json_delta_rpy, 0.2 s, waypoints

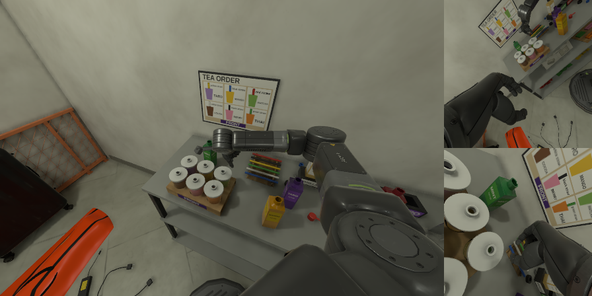R 465 -326 162, -20 -22 -95, 86 -51 -6, 12, tips 15 28 124, 15 66 125, 6 44 74, -10 40 66, -21 39 60. L 350 314 379, 0 0 -100, -50 87 -1, 37, tips 15 -20 124, 24 -73 125, 7 -73 125, -10 -40 66, -22 -39 60. Base. Head -30 40. Camera 67 -42 662, 66 -38 -65, -50 -87 0

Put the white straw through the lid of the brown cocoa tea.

{"right": {"position": {"x": 8.9, "y": -51.2, "z": -25.1}, "rotation": {"roll": -1.9, "pitch": -0.4, "yaw": -8.5}, "grip": 0.12, "thumb": {"thumb_x": -0.3, "thumb_y": -0.6, "thumb_z": 0.0}, "index": {"index_x": -0.8, "index_y": -0.5, "index_z": 0.4}, "middle": {"middle_x": -0.4, "middle_y": 0.2, "middle_z": 0.0}, "ring": {"ring_x": -0.2, "ring_y": -0.1, "ring_z": -0.3}, "little": {"little_x": 0.0, "little_y": 0.6, "little_z": -0.9}}, "left": {"position": {"x": 0.6, "y": 0.7, "z": -0.9}, "rotation": {"roll": 0.1, "pitch": 0.4, "yaw": 0.1}, "thumb": {"thumb_x": -0.1, "thumb_y": -0.2, "thumb_z": 0.0}, "index": {"index_x": 0.1, "index_y": -0.9, "index_z": 0.1}, "ring": {"ring_x": -0.1, "ring_y": 0.0, "ring_z": -0.4}, "little": {"little_x": 0.4, "little_y": -0.1, "little_z": -0.8}}, "base": {"forward": -0.1, "left": -0.1, "turn_left": 0.1}, "head": {"pan": 0.3, "tilt": 0.0}}
